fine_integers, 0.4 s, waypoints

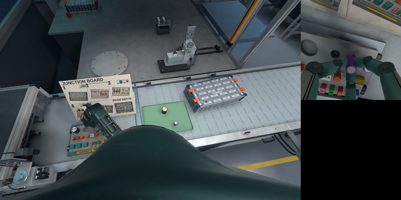R 382 308 72, 0 -1 -100, -17 -99 1, 15, tips 0 -16 152, 14 8 152, -14 8 152. Base. Camera 96 -5 855, 50 -4 -87, -8 -100 0
38199,30793,7178,31245,-2696,-34,1543,0,-1578,15225,1439,831,15224,-1355,782,15207,0,0,0

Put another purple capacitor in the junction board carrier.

38227,30869,6928,31333,-2705,104,76,0,-924,14946,616,375,14821,-639,373,14812,1,-5,-1
